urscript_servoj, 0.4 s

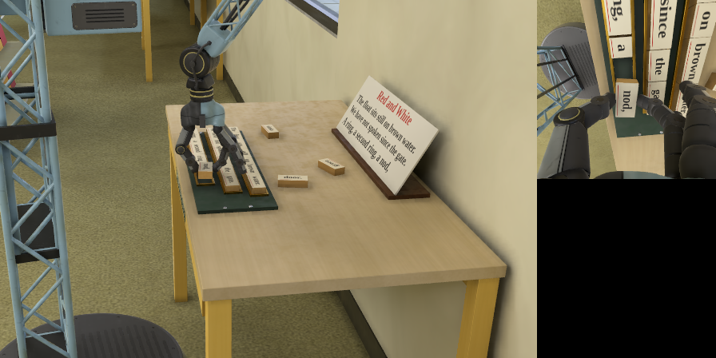R joints 22 72 14 143 22 -39 -20, 343 -23 70, 4 -2 -100, 96 -28 4, 31, tips 0 -29 176, 30 95 176, 0 25 178, -30 95 176. Torso joints 784. Base. Camera -131 -1734 754, 33 87 -38, 94 -35 2
servoj([0.3901, 1.2507, 0.2454, 2.4942, 0.3858, -0.6743, -0.3406])
rq_move(204)
set_thumb([0.000, -0.029, 0.176])
set_index([0.030, 0.095, 0.176])
set_middle([0.000, 0.025, 0.178])
set_ring([-0.030, 0.095, 0.176])
set_torso([0.784])
set_base([0.000, 0.000, 0.0000])

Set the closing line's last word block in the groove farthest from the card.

servoj([0.3123, 1.2530, 0.2535, 2.4912, 0.3834, -0.6744, -0.3786])
rq_move(228)
set_thumb([0.000, -0.020, 0.173])
set_middle([0.000, 0.012, 0.173])
set_base([0.000, 0.000, 0.0004])
